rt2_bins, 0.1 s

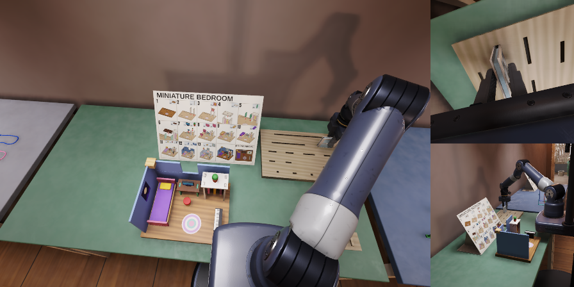R 574 -291 65, -1 0 -100, -100 0 1, 23. Base. Head 5 55. Camera 13 159 787, 57 5 -82, 10 -100 0

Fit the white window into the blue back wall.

0 128 128 125 128 127 127 203 128 128 128 128 128
